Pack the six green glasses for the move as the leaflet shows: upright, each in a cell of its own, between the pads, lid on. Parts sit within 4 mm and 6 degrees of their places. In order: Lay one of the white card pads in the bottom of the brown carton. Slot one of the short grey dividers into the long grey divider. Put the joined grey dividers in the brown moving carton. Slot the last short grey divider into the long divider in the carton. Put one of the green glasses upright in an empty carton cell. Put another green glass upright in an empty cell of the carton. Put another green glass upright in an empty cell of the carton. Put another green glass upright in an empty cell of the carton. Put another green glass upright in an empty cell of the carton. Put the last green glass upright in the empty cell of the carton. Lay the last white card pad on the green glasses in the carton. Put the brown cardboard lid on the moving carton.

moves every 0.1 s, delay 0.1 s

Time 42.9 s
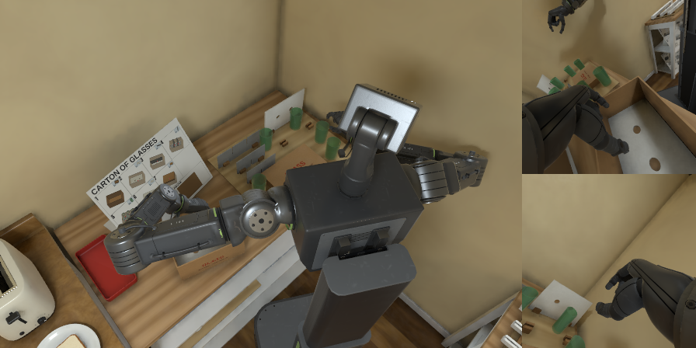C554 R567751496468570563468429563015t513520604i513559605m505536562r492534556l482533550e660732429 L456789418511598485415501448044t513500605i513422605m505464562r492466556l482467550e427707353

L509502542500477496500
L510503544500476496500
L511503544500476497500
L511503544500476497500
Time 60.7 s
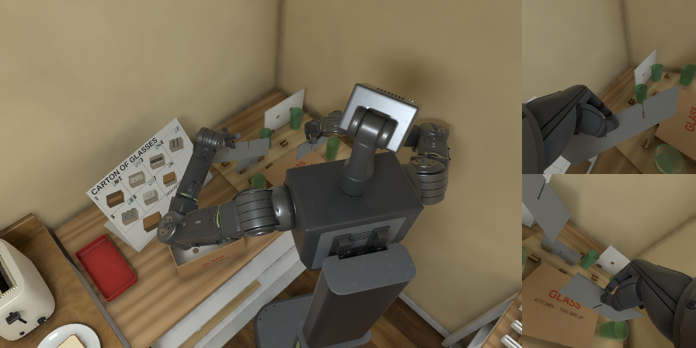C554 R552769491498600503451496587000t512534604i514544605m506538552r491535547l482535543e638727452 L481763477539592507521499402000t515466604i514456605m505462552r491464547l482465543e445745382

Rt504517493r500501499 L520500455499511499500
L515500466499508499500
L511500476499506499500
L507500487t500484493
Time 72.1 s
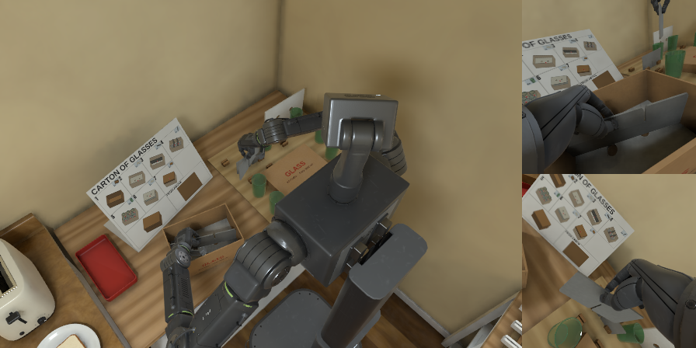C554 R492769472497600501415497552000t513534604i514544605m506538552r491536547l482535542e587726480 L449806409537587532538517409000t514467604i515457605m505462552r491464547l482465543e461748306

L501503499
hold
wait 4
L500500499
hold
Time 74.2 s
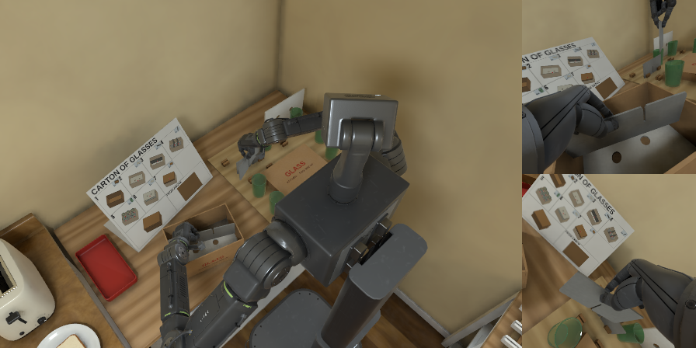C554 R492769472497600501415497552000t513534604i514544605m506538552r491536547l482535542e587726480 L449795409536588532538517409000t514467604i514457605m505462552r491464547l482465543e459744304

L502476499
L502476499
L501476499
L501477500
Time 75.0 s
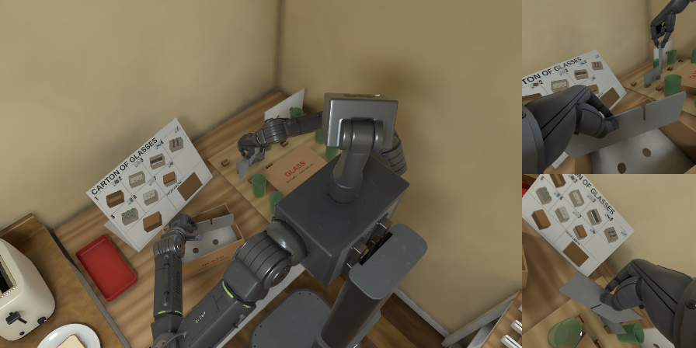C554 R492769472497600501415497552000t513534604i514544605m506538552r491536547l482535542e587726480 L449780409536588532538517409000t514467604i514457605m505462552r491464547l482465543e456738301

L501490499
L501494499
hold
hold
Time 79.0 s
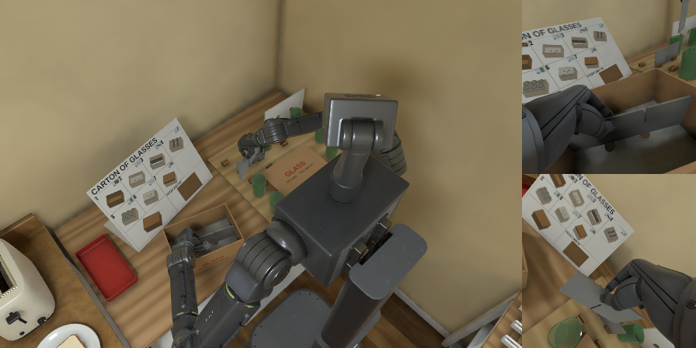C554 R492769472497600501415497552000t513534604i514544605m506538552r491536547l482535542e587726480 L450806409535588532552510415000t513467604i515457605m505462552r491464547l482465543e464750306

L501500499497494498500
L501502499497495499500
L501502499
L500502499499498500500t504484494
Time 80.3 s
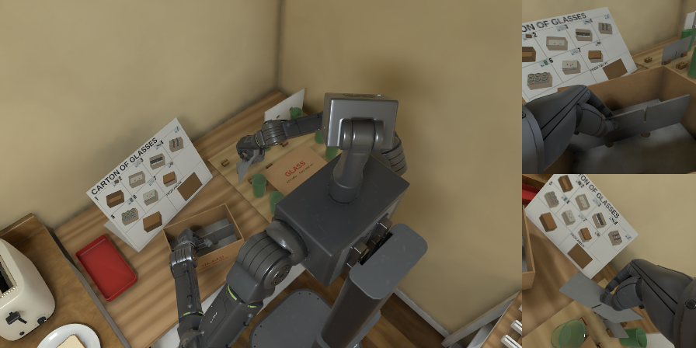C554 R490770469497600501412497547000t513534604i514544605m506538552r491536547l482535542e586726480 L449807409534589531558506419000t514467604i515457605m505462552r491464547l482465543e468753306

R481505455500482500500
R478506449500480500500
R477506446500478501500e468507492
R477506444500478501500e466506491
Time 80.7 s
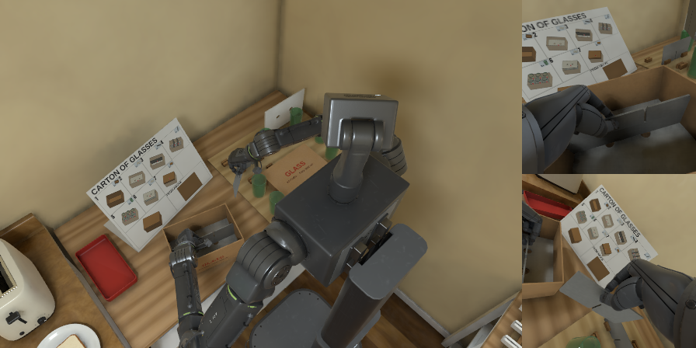C554 R483772454497600501404497528000t513534604i514544605m506538552r491536547l482535542e578729478 L449807409534589531558506419000t514467604i515457605m505462552r491464547l482465543e468753306

R477505444500477501500
R477506444500477500500
R477506445500477500500
R478505446499478500500
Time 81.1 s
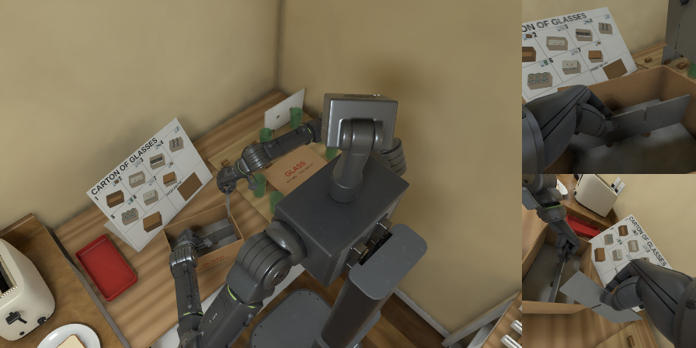C554 R475774435497600500400497502000t513534604i514544605m506538552r491536547l482535542e566731475 L449807409534589531558506419000t514467604i515457605m505462552r491464547l482465543e468753306

R479505448499479501500
R481504454499482501500
R484504461500485501500e472498485
R489502471500488501500
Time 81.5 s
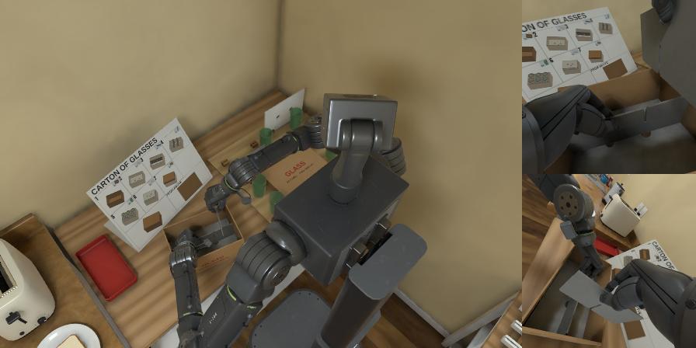C554 R467776418497600499402497478000t513534604i514544605m506538552r491536547l482535542e553733469 L449807409534589531558506419000t514467604i515457605m505462552r491464547l482465543e468753306

R493501480500492501500 L502499500
R497500489
R500500495500498500500
R501499499
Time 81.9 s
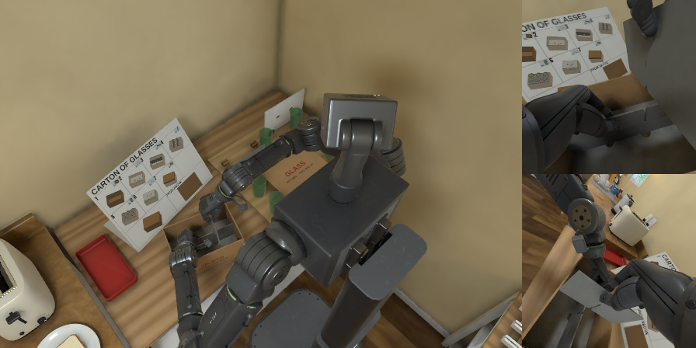C554 R464777412497600499405497470000t514534604i514544605m506538552r491536547l482535542e547732465 L449807409534589531558506419000t514467604i515457605m505462552r491464547l482465543e468753306

hold
hold
hold
R502502500500499502500
R503504500501499503500
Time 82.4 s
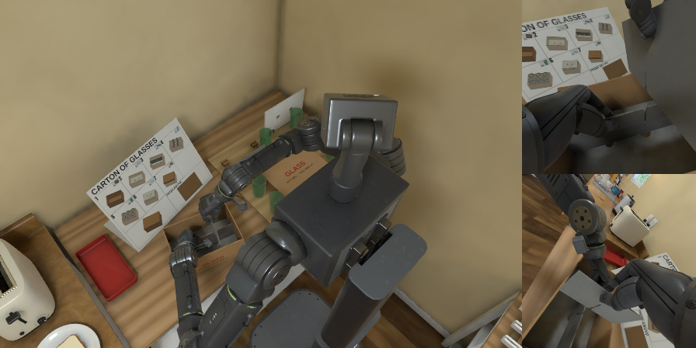C554 R464777412497600499405497469000t514534604i514544605m506538552r491536547l482535542e547732465 L449807409534589531558506419000t514467604i515457605m505462552r491464547l482465543e468753306

R504508500502498504500
R504510500503497504500
R504512500
R503513500502499502500
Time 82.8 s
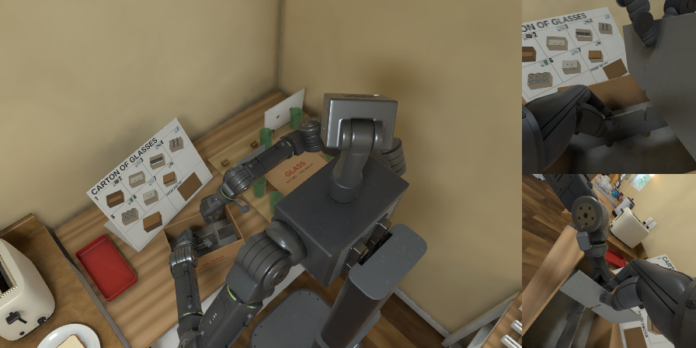C554 R464779412493600501406494467000t514534604i514544605m506538552r491536547l482535542e548734465 L449807409534589531558506419000t514467604i515457605m505462552r491464547l482465543e468753306

R502514500
R502514500
R502514500
R502514500
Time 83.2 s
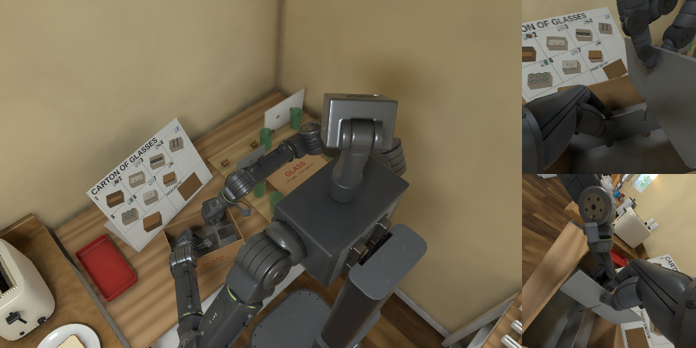C554 R464784412492600503406493466000t514534604i514544605m506538552r491536547l482535542e550736464 L449807409534589531558506419000t514467604i515457605m505462552r491464547l482465543e468752306

R501515500
R501517500
R501520500
R502522500t503517493
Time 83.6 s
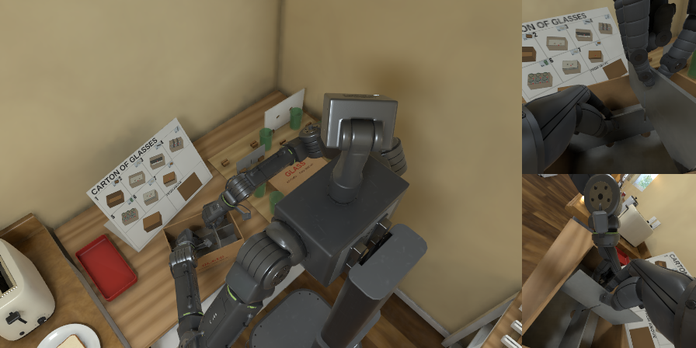C554 R464788412492600503406493466000t514534604i514544605m506538552r491536547l482535542e550738463 L449807409534589531558506419000t514467604i515457605m505462552r491464547l482465543e468753306

R502525500
R502527500
R502526500
R502525500
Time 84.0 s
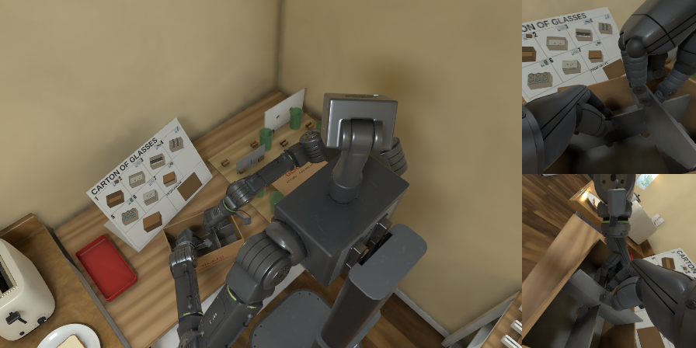C554 R464797412492600502406493466000t514534604i514544605m506538552r491536547l482535542e551742460 L449807409534589531558506419000t514467604i515457605m505462552r491464547l482465543e468753306

R502521500
R502517500
R501511500
R501506500
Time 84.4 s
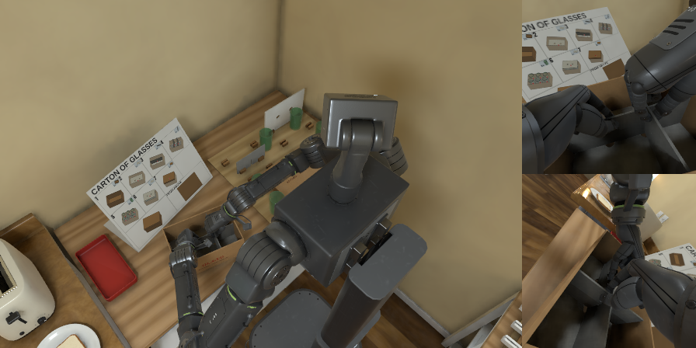C554 R464805412492600503406493466000t514534604i514544605m506538552r491536547l482535542e552745457 L449807409534589531558506419000t514467604i515457605m505462552r491464547l482465543e468753306

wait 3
Rt501509497i501492497 Lt502492497i501509496
Rt500499500i500499500 Lt499500500i500501500
Ri500501500 Lt500501500i500499500
Rt500498500i500501500 Lt500501500i500499500
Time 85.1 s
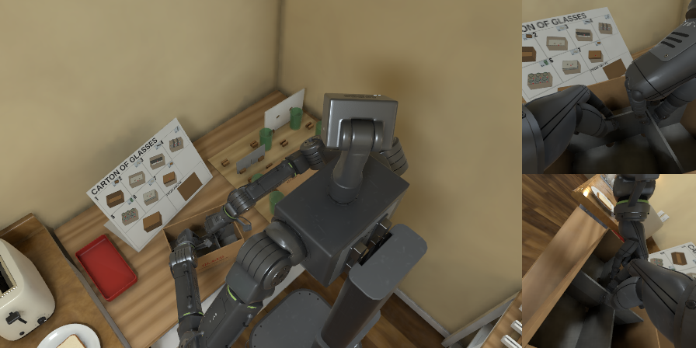C554 R464807412492600503406493466000t513534604i514545605m506538552r491536547l482535542e552746457 L449807409534589531558506419000t514468604i514456606m505462552r491464547l482465543e468753306

Rt500498500i500502500 Lt500502500i500498500
Rt501497500i500503500 Lt501502500i500496500
Rt500493500i499508500m500499504r500499503l500499503 Lt500507499i498485500m500501504r500502502l500502502
Ri499507500l500499502 Lt500508499i498482499m500501505r500501502l500501502
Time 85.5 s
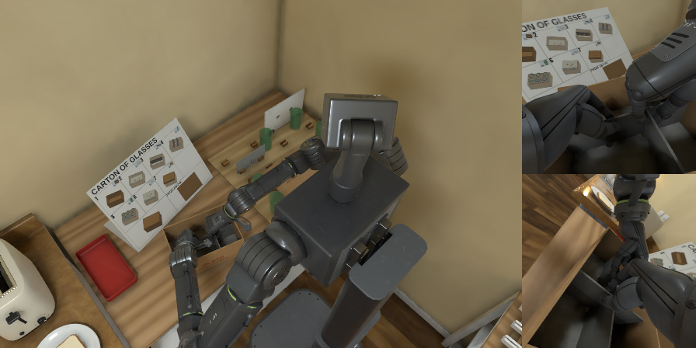C554 R464807412492600503406493466000t513531604i514547605m506538552r491536547l482535542e552746457 L449807409534589531558506419000t513471605i515457606m505462552r491464547l482465543e468753306

Rt499495500i499505500m500499507r500498506l501498505 Lt499505500i498490498r500502505l501502504
Rm500500504r500499503l500499502 Lt499501500i499498499m500500503r500500504
Rm500501503l501498503 Li500503500l500500502
Rm500500502r500500502l501499502 Lm500500502r500500502l500500501
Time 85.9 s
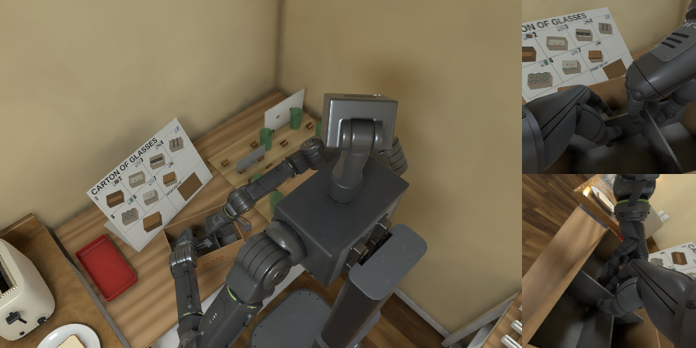C554 R464807412492600503406493466008t513525604i513554605m506536559r491534552l482533547e552746457 L449807409534589531558506419012t513477604i513443605m505463557r491466552l482467547e468753306

Rl501499502 Lt500499500m500500502l500500501
Rm500500502 Lr500500502
Rr500500502l500500501 Lm500500502l500500501
Rm500500502 Ll500500501
Lm500500502r500500501l500500501
Rl500501501
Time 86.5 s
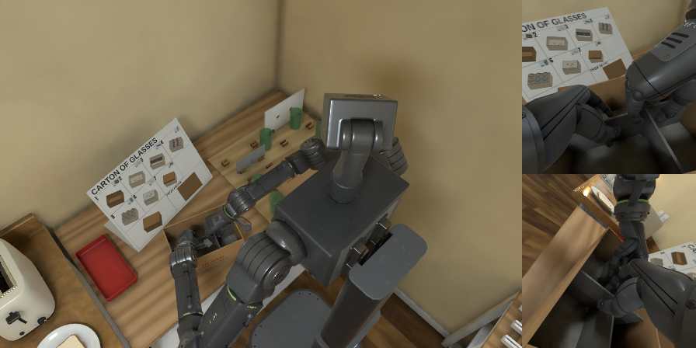C554 R464807412492600503406493466008t513525604i513554605m506536562r492534555l482532549e552746457 L449807409534589531558506419009t513476604i513445605m505463561r491466555l481467549e468753306

Lm500500502r500501501l501500501
L502499500
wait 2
R501497499 L502496500
R501493499 L502493500
R502485500e497492507 L501487500
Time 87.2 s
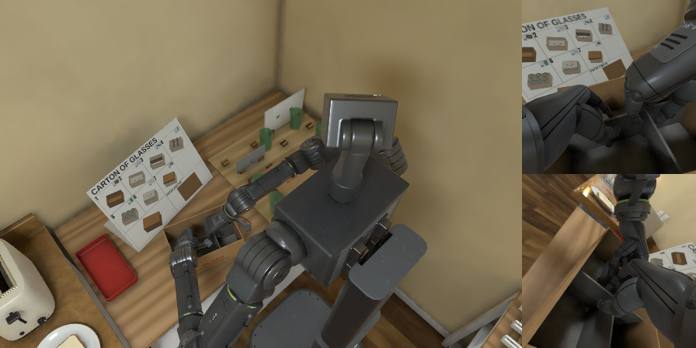C554 R464807412492600503406493466008t513525604i513554605m506536562r492534555l482533550e552746457 L450807409534589531558506419009t513476604i513445605m506463562r491466556l482467550e468753306

R502478501 L501481500
R503472504500501500500 L500472499501500501500
R504469508501503500500 L498466498501499502500
R506471516501507500500 L494462495501497505500
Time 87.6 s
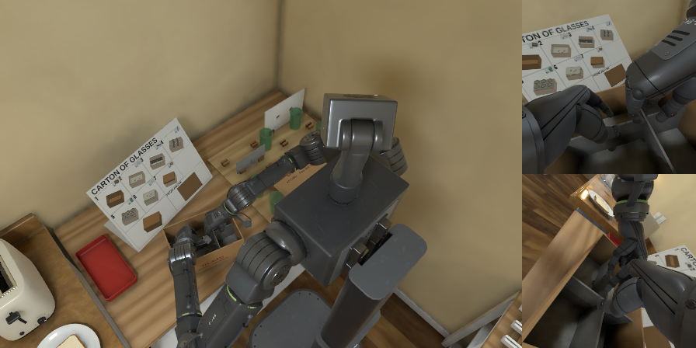C554 R465800413492600503406493467008t513525604i513554605m506536563r492534555l482533550e551743460 L449800409534589531559506419009t513476604i513445605m506463562r491466556l482467550e467751305

R508476525502511500500 L489461492502495508500
R511485536502515499500 L483462489502493511500
R514492545503519499500 L479464486503492514500
R516498551503522499500 L475467484504490517500e514499486
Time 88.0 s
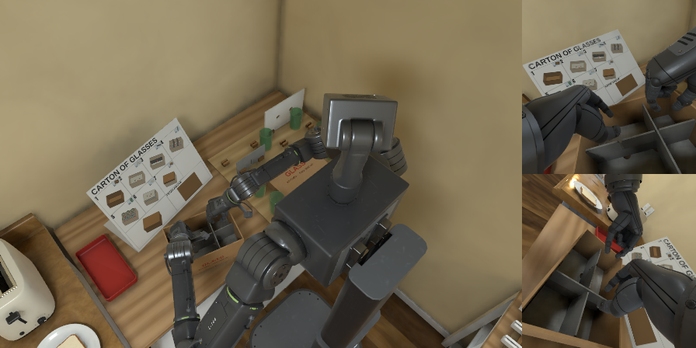C554 R467792422493600506402494479008t513525604i513554605m506536563r492534555l482533550e555740464 L444787406524591535562514423009t513476604i513445605m506463562r491466556l482467550e467748301

R516502554504523499500 L472468482504490519500e519502487
R516502555504524499500 L471469482504489519500e521505490
R516503555505524499500 L471469481504489520500e522506492
R516503555504524499500 L470470481505488520500e522508495
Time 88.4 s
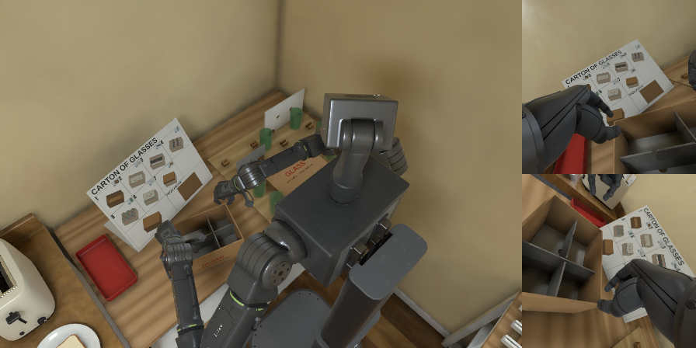C554 R472792440497599511400496506008t513525604i513554605m506536563r492534555l482533550e564741467 L434776401500591541566531432009t513476604i513445605m506463562r491466556l482467550e472748296

R516504555504524499500 L470471481505488520500
R516503556504524498500e513497506 L470471482504488520500
R517504556505524498500e510496506 L470471482504488520500
R516503556505524498500 L471471482504488520500
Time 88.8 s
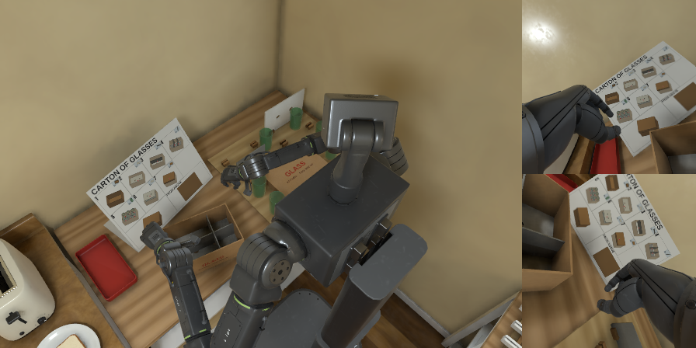C554 R478794459502599515406497533008t513525604i513554605m506536563r492534555l482533550e570741469 L423766395474586544566549443009t513476604i513445605m506463562r491466556l482467550e479750294

R516503556505524499500 L472472483504489519500
R516502555504524499500 L476476484504490517500
R516503555504524499500 L479479487503491514500
R516503555504524499500 L485484490502493511500
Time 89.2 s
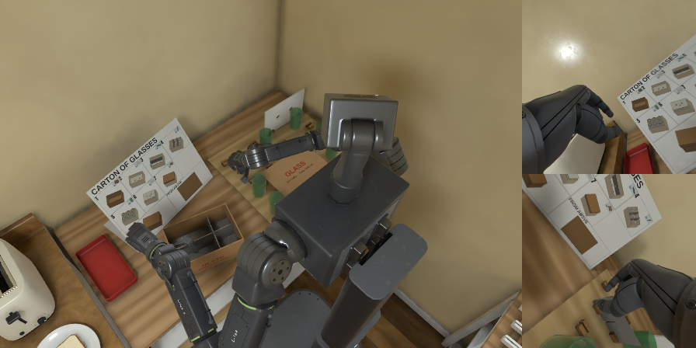C554 R484795478509598518418496558008t513525604i513554605m506536563r492534555l482533550e573740471 L412757390452576544560565453009t513476604i513445605m506463562r491466556l482467550e485754296

R515503553505523499500e496496501 L489489493502495508500
R514503547504521499500
R512502540504518499500 L498497498
R509501530503513499500
